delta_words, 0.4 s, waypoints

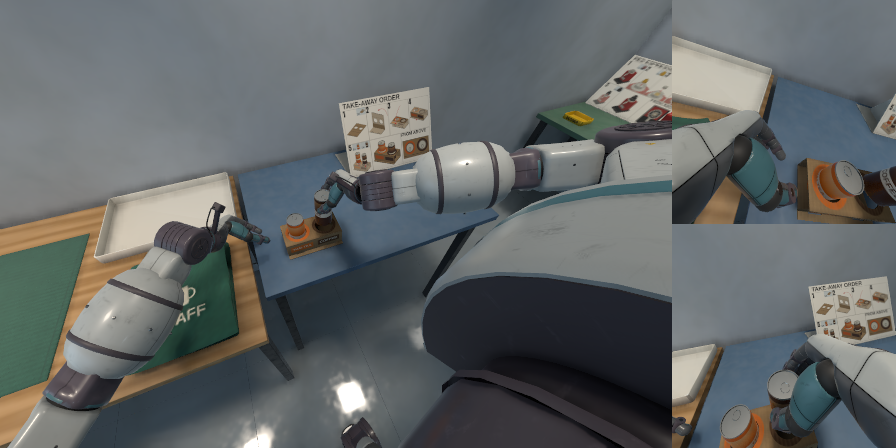R -38 552 554, -58 81 7, 11 0 99, 48, tips 22 25 153, 30 92 154, 6 93 154. L -236 622 478, 69 68 24, 57 -31 -76, 25, tips 21 -26 153, 22 -90 155, 9 -54 93. Base. Head -38 50. Camera 719, 0 77 64, 100 0 0

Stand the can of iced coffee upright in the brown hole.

R left 2 down 22 near 2 tipaway 1 tipright 1 close 15t502515497i500490498m500496499 L right 0 close 1t500500500i500500499m500500500
